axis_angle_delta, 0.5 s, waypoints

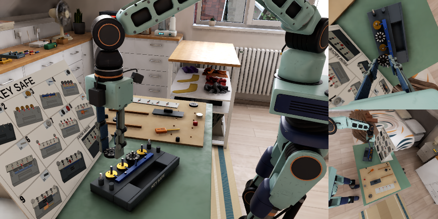R 455 488 111, 1 -1 -100, -99 16 -1, 37. Base. Camera 120 995 476, 33 -86 -40, -92 -38 5

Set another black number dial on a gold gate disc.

position: -0.6 1.2 -1.8; rotation: 0.64 0.05 -0.77 0.8; gripper: 2.7
base: 0.0 0.0 0.0
